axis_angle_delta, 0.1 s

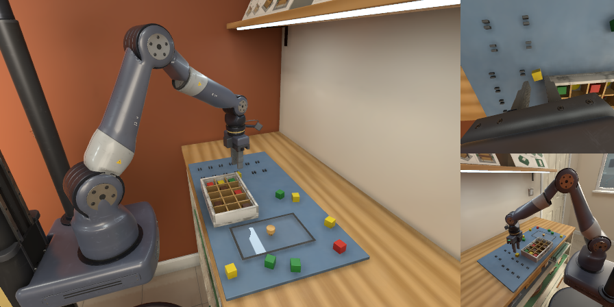R 488 217 74, 0 0 -100, 20 -98 0, 31. Base. Camera 250 -600 509, 23 88 -42, 96 -27 -5

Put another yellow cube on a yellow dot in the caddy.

position: 0.0 0.0 -1.9
base: 0.0 0.0 0.0
